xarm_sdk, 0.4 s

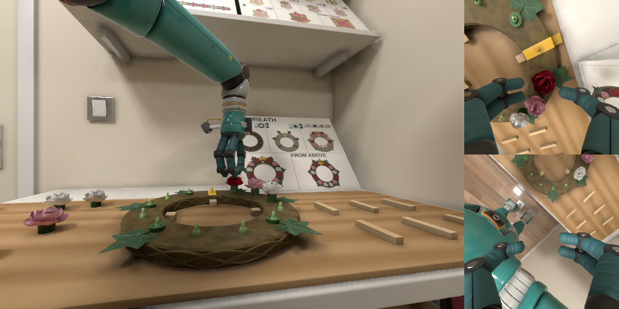R 300 -143 1169, -1 1 -100, 70 -71 -1, 49, tips 0 -33 130, 12 32 131, -12 32 131. L 590 -87 931, 0 0 -100, 88 -47 0, 49, tips 0 34 131, 12 -32 131, -12 -32 131. Base. Head -9 0. Camera 184 -15 980, 99 -16 0, -16 -99 0
right.set_servo_cartesian([299.8, -143.2, 1169.0, -179.4, 0.1, 44.8])
right.set_gripper_position(327)
right.move_thumb(0.0, -33.4, 130.0)
right.move_index(11.5, 32.2, 131.2)
right.move_middle(-11.5, 32.2, 131.4)
left.set_servo_cartesian([590.1, -87.3, 930.7, -180.0, 0.2, 61.7])
left.set_gripper_position(330)
left.move_thumb(0.0, 33.8, 130.6)
left.move_index(11.5, -32.0, 131.1)
left.move_middle(-11.5, -32.4, 131.3)
base.move(0.0, 0.0, 0.0)
head.move(-9.4, 0.0)

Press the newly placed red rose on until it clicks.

right.set_servo_cartesian([299.9, -143.0, 1169.0, -179.4, 0.2, 44.8])
right.set_gripper_position(331)
right.move_thumb(0.0, -33.6, 129.8)
right.move_index(11.5, 32.4, 131.2)
right.move_middle(-11.5, 32.9, 131.5)
left.set_servo_cartesian([565.2, -72.4, 935.3, -179.9, 0.2, 61.7])
left.set_gripper_position(335)
left.move_thumb(0.0, 33.9, 130.5)
left.move_index(11.5, -32.3, 131.6)
left.move_middle(-11.5, -32.7, 131.4)
base.move(0.0, 0.1, 0.0)
